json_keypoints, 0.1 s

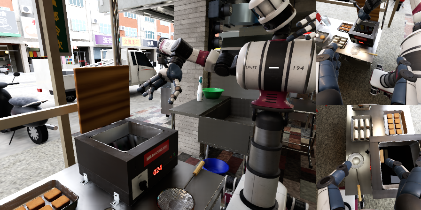R 518 -327 391, 62 -3 -78, 1 -100 4, 76, tips 0 -48 145, 23 103 129, 0 46 147, -23 103 129. L 282 67 611, 26 -78 -57, -96 -27 -8, 126, tips 0 76 145, 23 -74 147, 0 -74 147, -23 -74 147. Camera 1078 84 542, -77 -59 -25, -60 80 -2
{"right": {"points": [443.5, -324.0, 484.8, 517.4, -279.2, 388.7, 518.2, -375.2, 392.6], "thumb": [0.0, -48.1, 144.9], "index": [23.0, 102.8, 129.0], "middle": [0.0, 45.7, 146.7], "ring": [-23.0, 102.8, 129.0]}, "left": {"points": [250.5, 160.3, 678.8, 212.1, 47.0, 605.2, 352.4, 86.3, 616.6], "thumb": [0.0, 75.8, 144.9], "index": [23.0, -74.1, 146.5], "middle": [0.0, -74.1, 146.5], "ring": [-23.0, -74.1, 146.5]}}

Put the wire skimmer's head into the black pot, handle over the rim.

{"right": {"points": [439.5, -287.4, 445.8, 514.6, -240.6, 351.5, 516.1, -336.6, 354.0], "thumb": [0.0, -47.9, 144.9], "index": [23.0, 102.6, 128.7], "middle": [0.0, 45.6, 146.6], "ring": [-23.0, 102.6, 128.7]}, "left": {"points": [250.7, 160.7, 678.8, 212.3, 47.2, 605.3, 352.6, 86.6, 616.6]}}
